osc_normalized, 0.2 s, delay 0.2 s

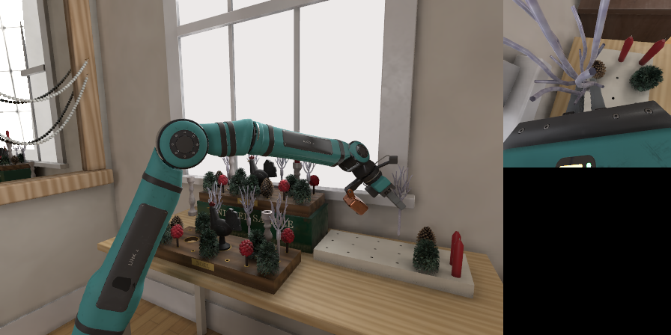R 824 -545 180, 35 -60 -72, -87 -50 0, 12. Camera -162 -694 445, 78 60 -15, 61 -79 -2

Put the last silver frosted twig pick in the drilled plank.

[-0.142, 0.196, 0.171, 0.000, 0.000, 0.000, 0.84]
